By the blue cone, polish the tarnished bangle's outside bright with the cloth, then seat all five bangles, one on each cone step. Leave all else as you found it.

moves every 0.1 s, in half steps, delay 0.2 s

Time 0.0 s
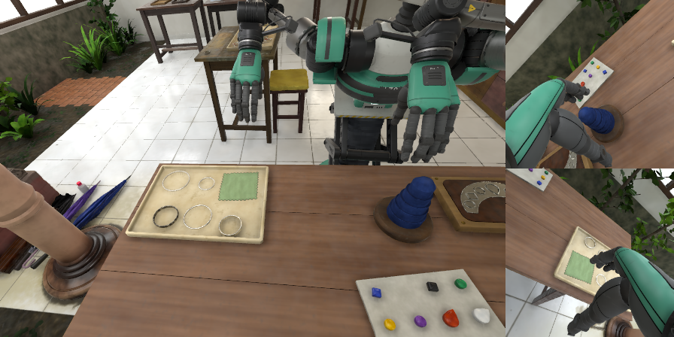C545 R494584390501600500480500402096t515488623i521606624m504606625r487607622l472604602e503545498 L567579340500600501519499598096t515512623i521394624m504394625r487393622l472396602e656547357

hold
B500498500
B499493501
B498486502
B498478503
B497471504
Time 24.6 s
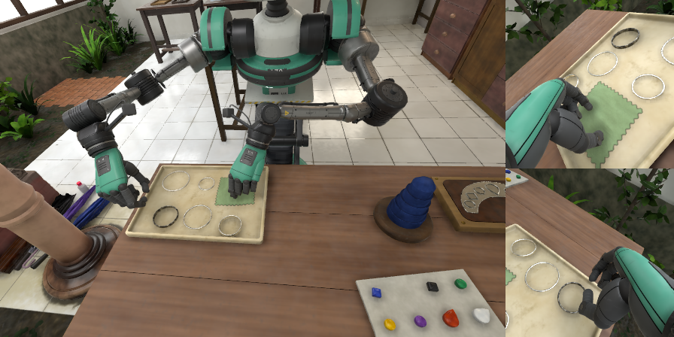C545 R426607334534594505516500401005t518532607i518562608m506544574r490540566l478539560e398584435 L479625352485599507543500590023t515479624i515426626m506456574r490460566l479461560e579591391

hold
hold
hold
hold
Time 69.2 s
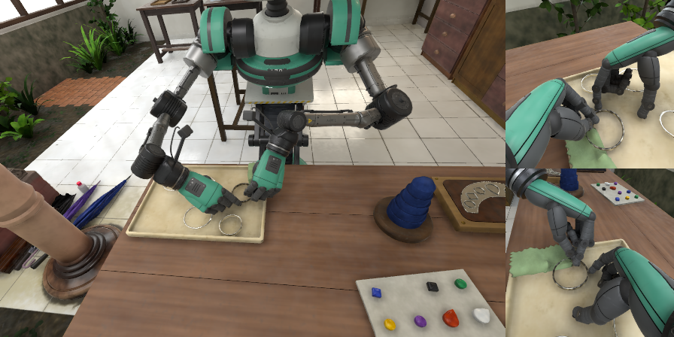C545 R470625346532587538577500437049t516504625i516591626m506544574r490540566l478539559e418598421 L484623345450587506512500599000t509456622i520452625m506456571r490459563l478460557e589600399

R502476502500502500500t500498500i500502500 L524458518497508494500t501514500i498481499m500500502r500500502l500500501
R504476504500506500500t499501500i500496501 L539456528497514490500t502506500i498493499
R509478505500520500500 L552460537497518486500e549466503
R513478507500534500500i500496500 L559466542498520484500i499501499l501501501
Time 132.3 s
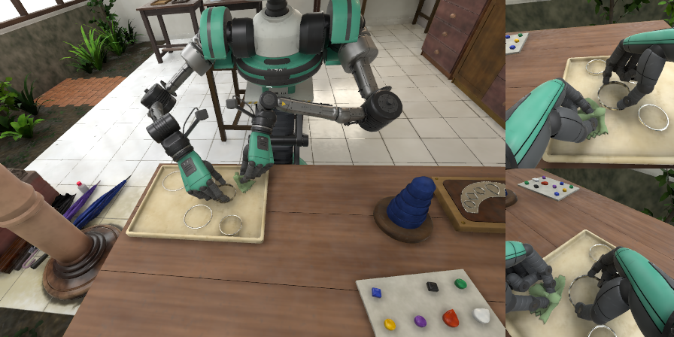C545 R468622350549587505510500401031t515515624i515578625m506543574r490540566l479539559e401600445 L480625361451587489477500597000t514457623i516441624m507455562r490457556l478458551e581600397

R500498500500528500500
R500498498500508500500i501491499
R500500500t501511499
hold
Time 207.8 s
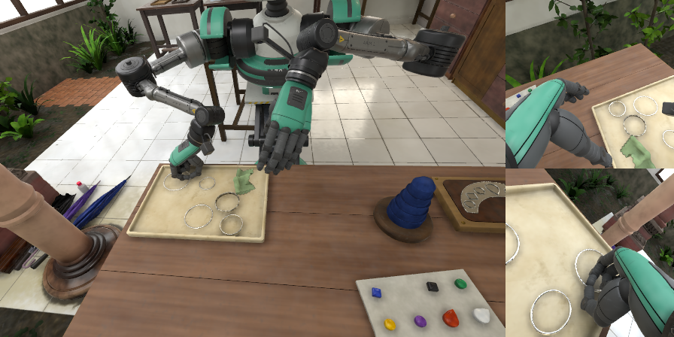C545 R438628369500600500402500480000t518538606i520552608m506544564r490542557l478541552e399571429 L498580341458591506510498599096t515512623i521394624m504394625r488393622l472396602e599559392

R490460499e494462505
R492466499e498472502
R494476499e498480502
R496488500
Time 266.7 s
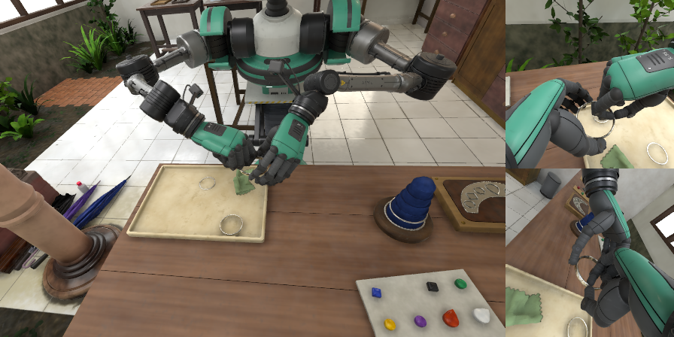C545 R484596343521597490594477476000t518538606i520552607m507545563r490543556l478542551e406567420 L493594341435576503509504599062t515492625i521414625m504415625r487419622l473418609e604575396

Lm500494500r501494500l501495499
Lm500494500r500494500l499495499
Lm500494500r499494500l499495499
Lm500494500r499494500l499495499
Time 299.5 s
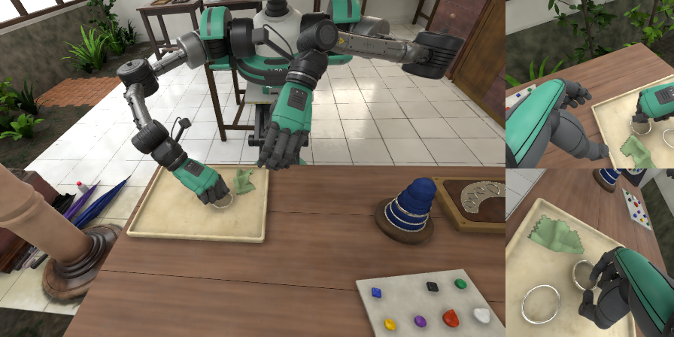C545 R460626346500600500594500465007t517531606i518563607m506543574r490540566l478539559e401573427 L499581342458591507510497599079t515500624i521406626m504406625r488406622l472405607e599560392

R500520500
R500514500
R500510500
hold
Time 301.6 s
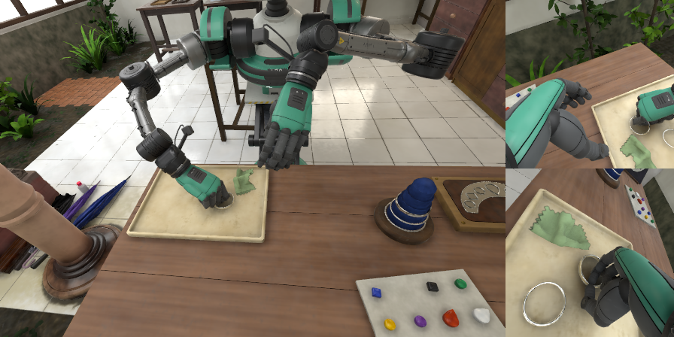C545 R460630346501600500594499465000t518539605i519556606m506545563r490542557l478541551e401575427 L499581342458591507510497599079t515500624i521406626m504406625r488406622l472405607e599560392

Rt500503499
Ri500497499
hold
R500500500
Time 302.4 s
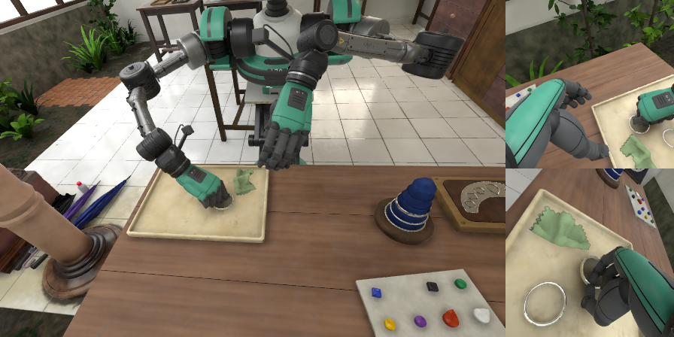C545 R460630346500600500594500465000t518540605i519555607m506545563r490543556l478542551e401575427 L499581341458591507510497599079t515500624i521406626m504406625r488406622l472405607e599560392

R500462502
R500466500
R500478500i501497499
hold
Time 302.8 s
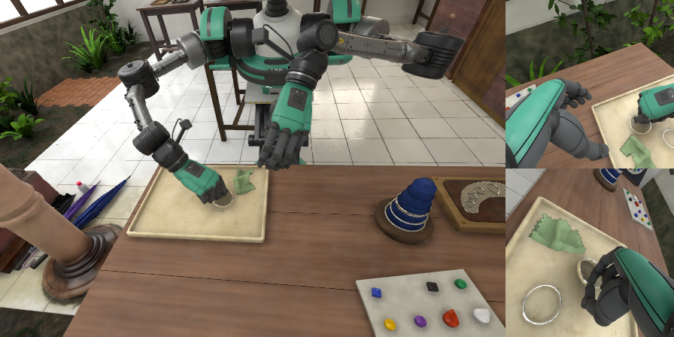C545 R460624346500600500594500465000t518540605i519555607m506545563r490543556l478542551e401573427 L499581342458591507510497599079t515500624i521406626m504406625r488406622l472405607e599560392

R500498500r500500501l500500501
Rt500503499i500497499
hold
R500492500r500500499 L502500500500500502500
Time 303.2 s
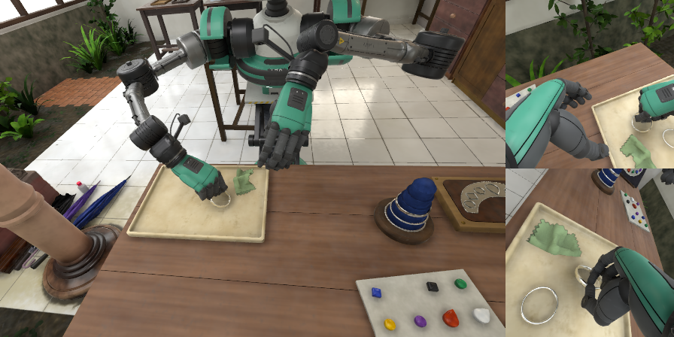C545 R460622346500600500594500465000t518541605i519554607m506545563r490543556l478542551e401573427 L499581341458591507510497599079t515500624i521406626m504406625r488406622l472405607e599560392

R500484500l501500499 L502502500501500506500
R504470500 L504504500503500510500
R508458499500498498500i501496498 L506508499503498514500
R520450498501496494500 L508510497504498518500
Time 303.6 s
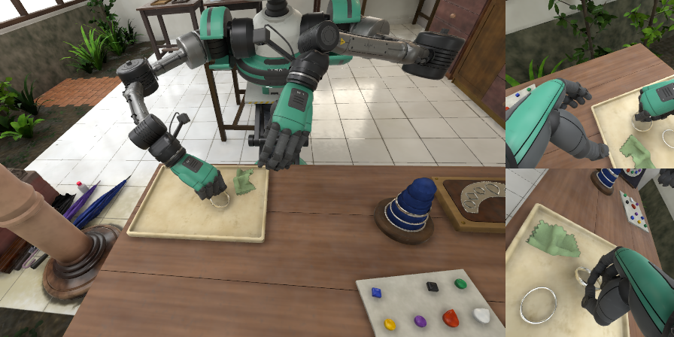C545 R460619346500600500594500465000t518541605i519554607m506545563r490543556l478542551e401572427 L499581341455589507510497599079t515500624i521406626m504406625r488406622l472405607e600561392

R532448497503496488500 L508510495504500522500
R546450493502494482500e514490480 L508512495507500525500
R553454491502492478500 L510514497507498525500
R557456490502492478500 L510514497507498525500
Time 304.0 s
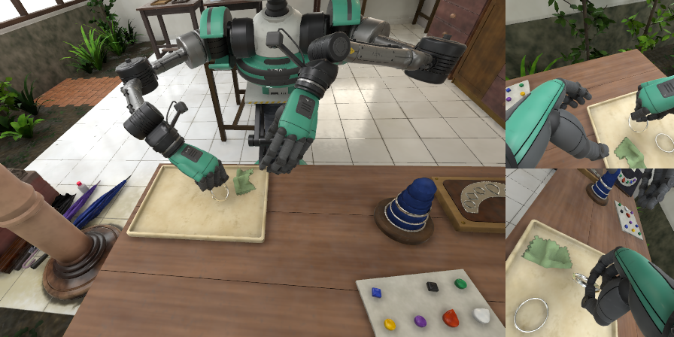C545 R467608345509600501594492468000t518541605i519554607m506545563r490543556l478542551e403570424 L500583341442581510510495599079t515500624i521406626m504406625r488406622l472405607e605567395

R557456490504492478500 L510512497505498526500
R555460490504492478500 L508512497504500524500
R552464493502492480500 L506510497504500520500
R540472494500494484500 L504508498503500514500
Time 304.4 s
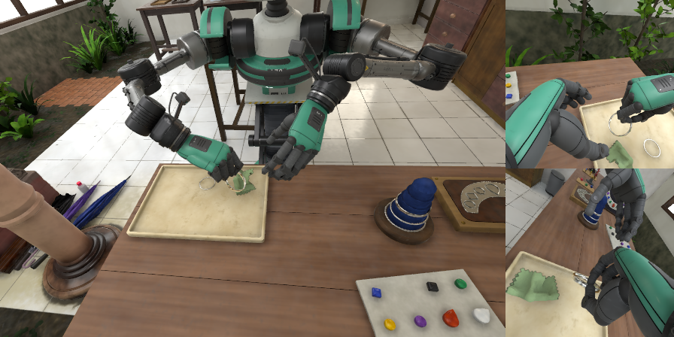C545 R478600343522597504594480473000t518541605i519554607m506545563r490543556l478542551e408571419 L501585340430570511510494599079t515500624i521406626m504406625r488406622l472405607e611572399

R526480495501496488500 L502504500503498510500
R512490499
hold
L500498500
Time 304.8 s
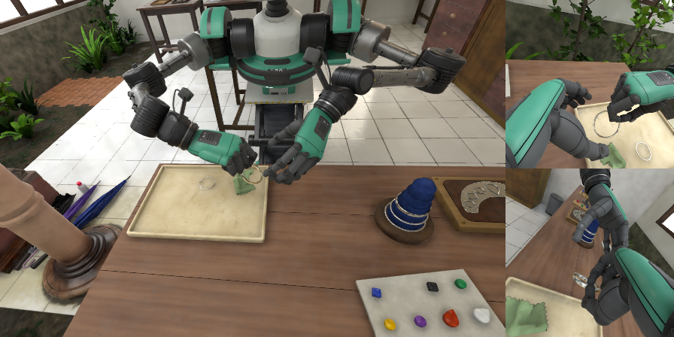C545 R485595342532594506592470476000t518541605i519554607m506545563r490543556l478542551e411572416 L502587340424563513510492599079t515500624i521406626m504406625r488406622l472405607e612575401

hold
R500498500 L500500500
L498504500500502504500
L496512498503502510500
L494522497506502519500
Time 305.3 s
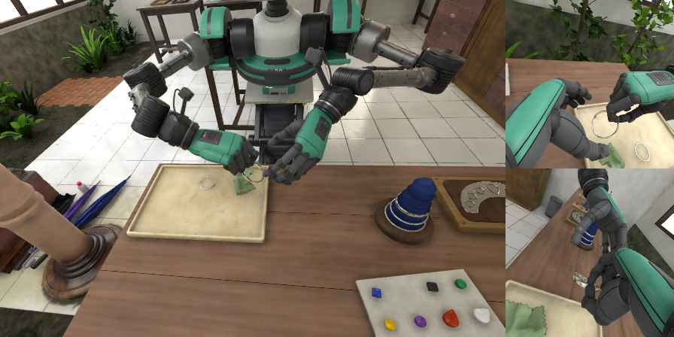C545 R486595342532594506592470476000t518541605i519554607m506545563r490543556l478542551e411572416 L502587339423563513510492599079t515500624i521406626m504406625r488406622l472405607e612575401

L492530497509502525500e505524512
L490534497511502529500e503528512
L490534497511502531500e501532512
L490530497509502527500
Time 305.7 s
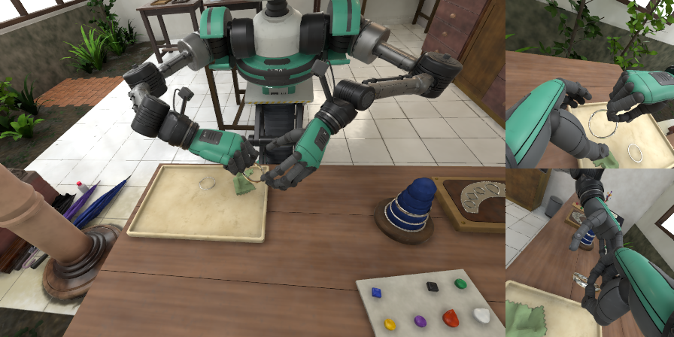C545 R486595342532594506592470476000t518541605i519554607m506545563r490543556l478542551e411571416 L500591339416551517513489599079t515500624i521406626m504406625r488406622l472405607e613580403

L492522497506502519500
hold
hold
hold
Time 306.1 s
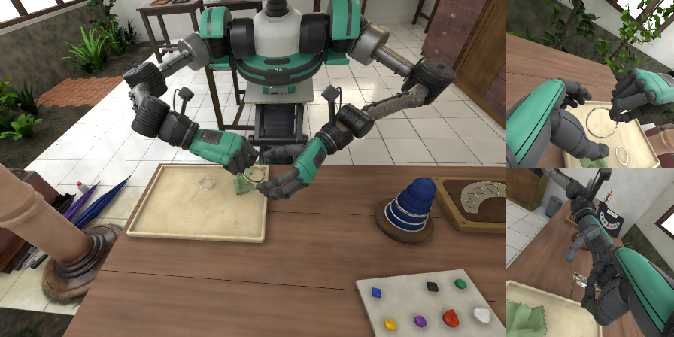C545 R486595342532594506592470476000t518541605i519554607m506545563r490543556l478542551e411571416 L498597338409535520516486598079t515500624i521406626m504406625r488406622l472405607e613585404

L500500500
Lt500497500m500502500r500502500l500501501
L496502502m500501500r500503500l500503501
L490504503498498502500t500490501i499504500m500503500r500503500l500502501
L481508506t500499500i500503500
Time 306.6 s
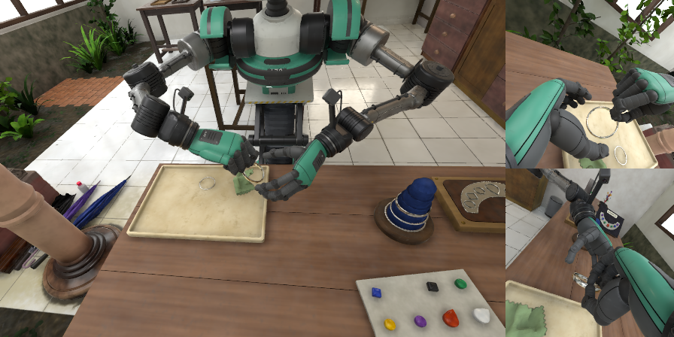C545 R486595342532594506592470476000t518541605i519554607m506545563r490543556l478542551e411571416 L497597338409535520516486598077t515499624i521406626m504407625r488407622l472406607e612585404

L473510507496498500500t500495500i500501500
L473508507496498500500t500503500i500501500
L479506506
L490504503498498500500t500503500
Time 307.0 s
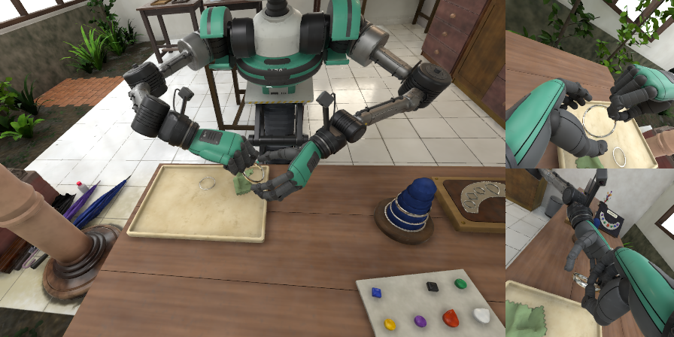C545 R486595342532594506592470476000t518541605i519554607m506545563r490543556l478542551e411571416 L493599339408535518515488598070t515494625i521409626m504409625r488409622l472407608e610587403

hold
hold
hold
Lt500497500i500503500m500505500r500504500l500504501
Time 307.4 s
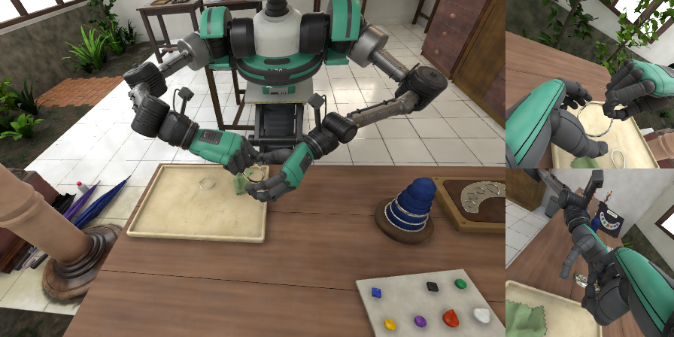C545 R486595342532594506592470476000t518541605i519554607m506545563r490543556l478542551e411571416 L491599339408535517514489598072t515497625i521410626m504409625r488409622l472407608e609588403

Lt500491500i500509500m500510500r500510500l500510501
Lt500498500i500501500m500501500r500505500l500504501
Lt500493500i500502500m500501500r500504500l500503500
Lt500499500i500503500m500504500r500503500l500503500
Lt500497500i500504500m500505500
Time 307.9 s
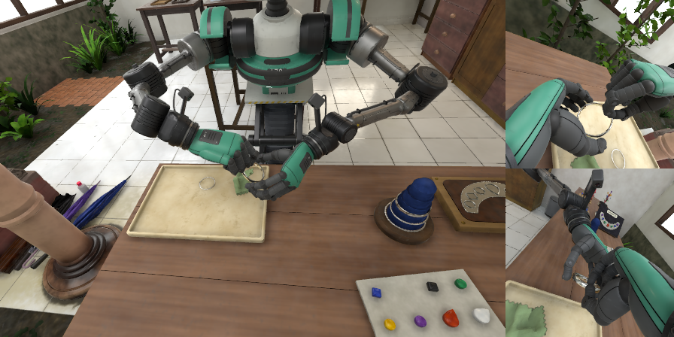C545 R486595342532594506592470476000t518541605i519554607m506545563r490543556l478542551e411571416 L491599339408535517514489598062t515492625i521414626m504415625r488416622l472414609e609588403

Lt500497500i500504500m500504500l500501500
Lt500498500i500500499m499500500r500501500
Lt500493500i500502500m500501500r500504500l500503500
Lt501489499i500504500m500502500
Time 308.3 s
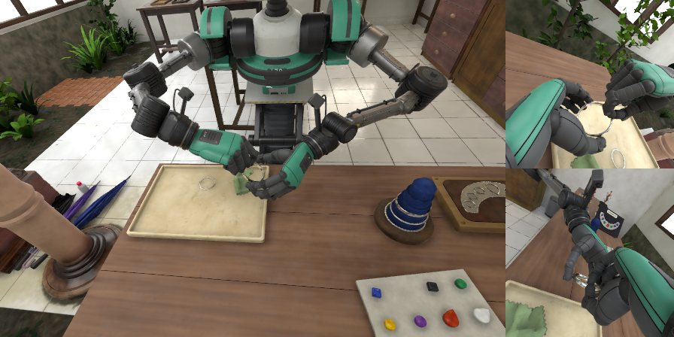C545 R486595342532594506592470476000t518541605i519554607m506545563r490543556l478542551e411571416 L491599339408535517514489598055t515488625i521418626m504419625r488419622l472418609e609588403

Lt501489499i500505500
Rt501503499 Lt501491498i500506499m500505499r500502500l500502500
Lt501495499m500505499r500506500l500506500
Lt500499500i500503500m500504500r500506500l500506500
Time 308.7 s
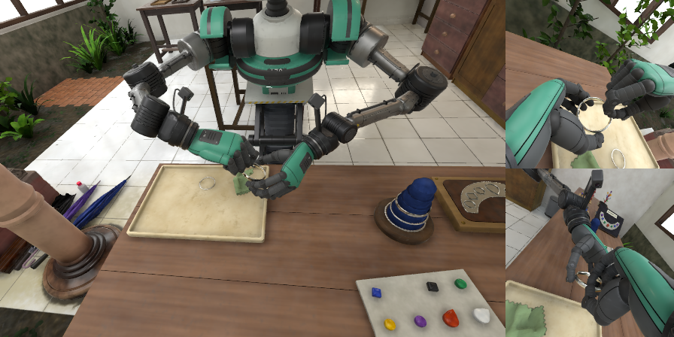C545 R486595342532594506592470476000t518540606i519554607m506545563r490543556l478542551e411571416 L491599339408535517514489598043t515479624i521422625m504421625r488423622l472421609e609588403

Lt500501501r500505500l500505500
R498500502 L498500500t500502501m500502501r500503500l500503500
R494502503 L494502501r500502500
R490504501 L490504503i500501500m500502500r499500500l500502500
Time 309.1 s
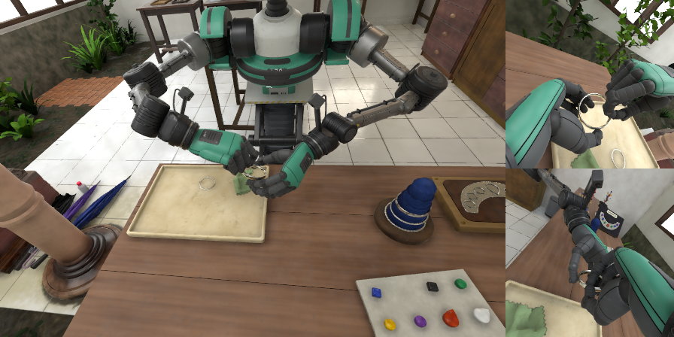C545 R486595342532594506592470476000t518540606i519554607m506545563r490543556l478542551e411571416 L491599339408535517514489598038t515478624i521426625m504426625r488429622l472427609e609588403

R484508502 L484508504t500505500i500495500m500494500r500489500l500489500
R478512504 L478512504t500499500i500501500m500501500r500502500l500502500
R470516505 L470516505t500501500i500500501m500499500r500497500l500496499
R466518505e485502514 L466518505t500505500i500497500m500496500r500495500l500494499
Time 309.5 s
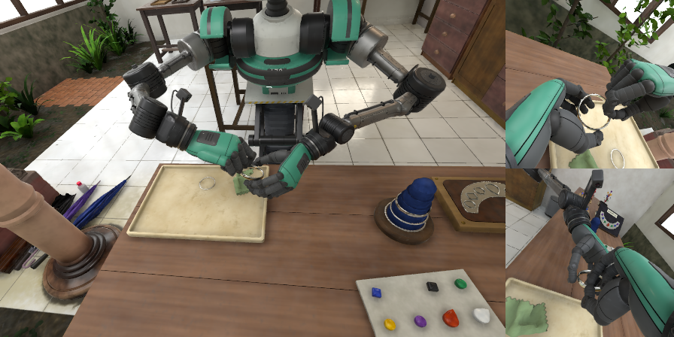C545 R483596343532594506592470476000t518540606i519554607m506545563r490543556l478542551e410572417 L489601340408535517514489598042t515481624i521424625m504424625r487425622l472423610e607590402

R470516505 L470516503i500494500l501492500
R482510504 L484508502l500495500
Li500499500l500499500
hold
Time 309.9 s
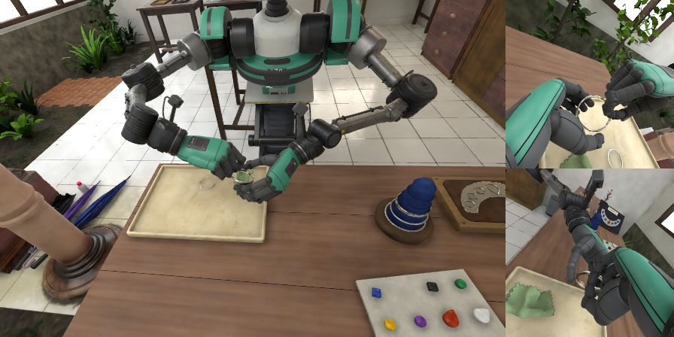C545 R477600343532594506592470476000t518540606i519554608m506545563r490543556l478542551e407573420 L482604341408535518515489598050t515486624i521420625m504421626r487421622l472418609e602593401

R502498500
hold
hold
R506494499 L506496499
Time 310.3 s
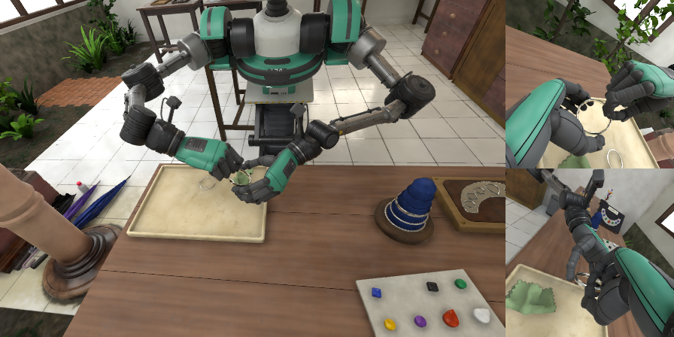C545 R477600343532594506592470476000t518540606i519554608m506545563r490543556l478542551e407573420 L482604341408535517514489598051t515486624i521420625m504420626r487420622l472418609e602593401

R510492499500500498500 L510494499
R498500500 L496500502
R478512504 L478512504
R464518506 L466518505
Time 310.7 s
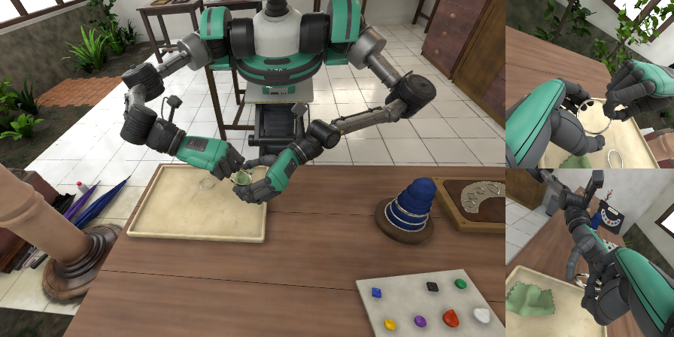C545 R478599343533594506592469476000t518541606i519554608m506545563r490543556l478542551e408573419 L483604340408535517514489598051t515487624i521420625m504420626r487420622l472418609e603592401

R464518506 L464518506
R470516505 L470516505
R476514504 L476514504
R482508504 L484508502
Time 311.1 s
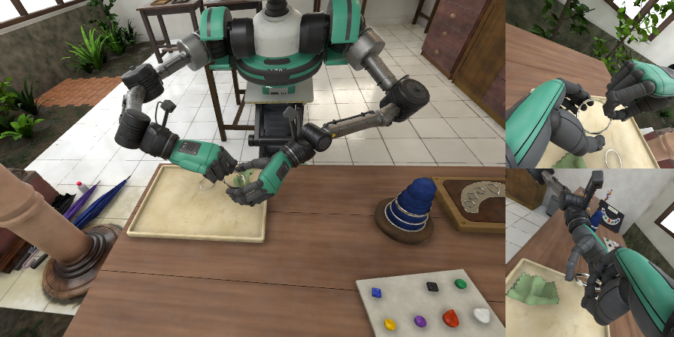C545 R471603344533594506592469476000t518541606i519554608m506545563r490543556l478542551e405575422 L477608341408535518515489598051t515487624i521420625m504420626r487420622l472418609e597596400

R488504501 L488506501
R494502501
hold
hold
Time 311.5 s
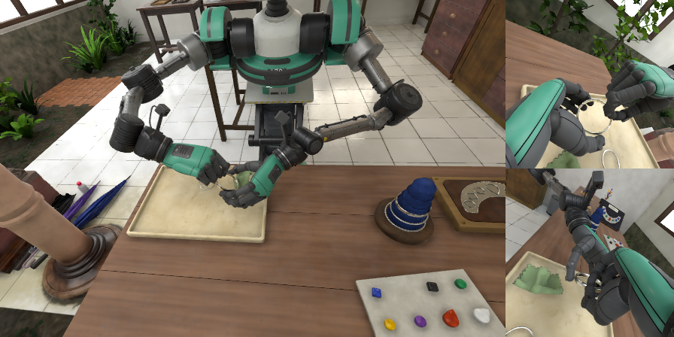C545 R468605345533594506592469476000t518541606i519554608m506545563r490543556l478542551e405576423 L473610342408535517515489598051t515487624i521420625m504420626r487420622l472418609e595598400

hold
L500500500t500505500i500495500m500494500r500494500l500494500
L498502500t500511500i500489500m500489500r500489500l501493500
L496504498t500514500i500486500m500486500r500485500l501490498
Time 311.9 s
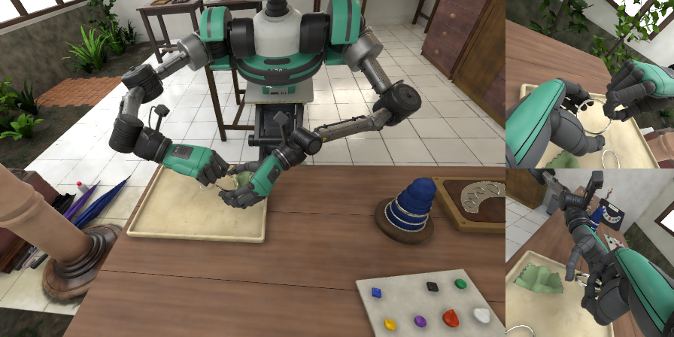C545 R468605345533594506592469476000t518541606i519554608m506545563r490543556l478542551e405576423 L473610342408535517514489598053t515487624i521419625m504419626r487419622l472416609e595598400

L496504498
L498502498l500494498
L498502500
hold
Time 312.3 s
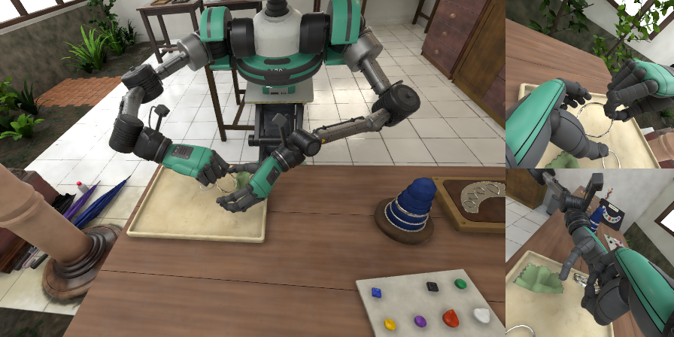C545 R468605345533594506592469476000t518541606i519554608m506545563r490543556l478542551e405576423 L473611341408535517514489598081t514501624i521405625m504405626r487404622l473406607e594598399

hold
hold
Ri501495497 L502496500502500502500t501495500i500505500m500505500r500505500l500504502
L506494501504502504500r500510500
L508492501504504504500t500495500i500504500m500505500r500504500l500504502
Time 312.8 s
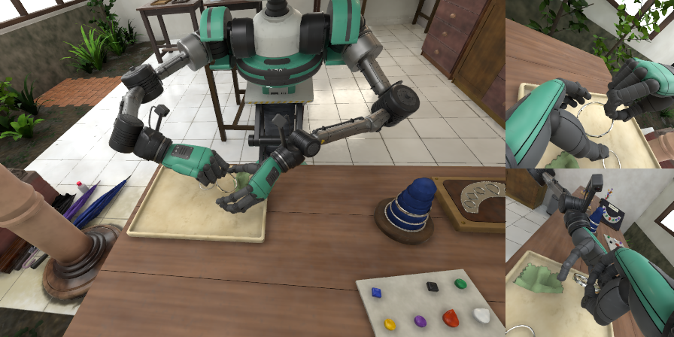C545 R468605345533594506592469476000t518540606i519554608m506545563r490543556l478542551e405576423 L473611341408534518515489598079t515500624i521406625m504406626r487405622l473405607e594598399

L508492501504504504500t500495500i500505500m500505500r500504500l500504501
Lt500498500i500501500m500500499r500502500
Lt500494500i500503500m500501499
Lt500499500i501500500
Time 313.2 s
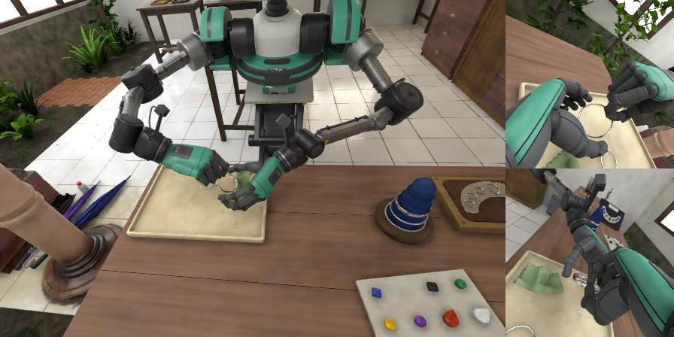C545 R468605345533594506592469476000t518540606i520554608m506545563r490543556l478542551e405576423 L474609341407531520517486598067t515494624i521412625m504412625r487412622l473414610e595596399

Lt500495500i500503500m500503500
Lt500498500r500502500
Lt500496500i500505500m500505501r500505500l499499499
Lt500496500i500505500m500505501l499499499
Lt500499500i500500499m500500501r500505500l499499499
